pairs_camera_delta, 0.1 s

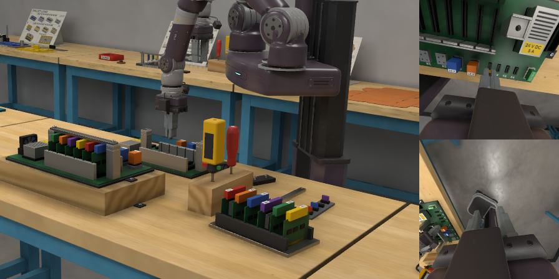R -37 -299 2371, -4 97 24, 59 -17 79, 40. L -124 -20 2049, -3 97 22, -79 -16 59, 4. Base. Camera 1415, 4 -97 -24

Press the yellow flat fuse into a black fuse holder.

R: position x=+0 y=+0 z=+0 rotation rx=-0.1 ry=+0.0 rz=+0.0 | L: position x=+0 y=+21 z=+11 rotation rx=+1.0 ry=-0.9 rz=+0.4 grip=-4 | base forward=+0 left=+0 turn_left=+0.0
